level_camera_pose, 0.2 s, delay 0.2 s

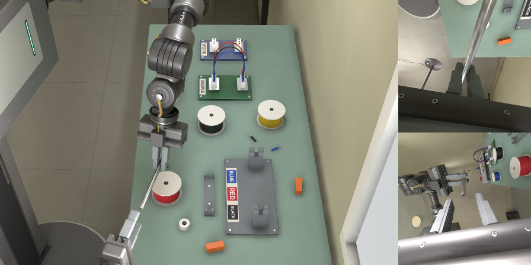R -147 1113 740, 30 -4 95, 1 100 4, 40. L -96 1105 902, -9 95 -30, 95 0 -30, 9. Base. Camera 1358, 0 74 67, 100 0 0
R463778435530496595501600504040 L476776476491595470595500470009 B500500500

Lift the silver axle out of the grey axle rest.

R466778446530496595501600504033 L476776476491595470595500470000
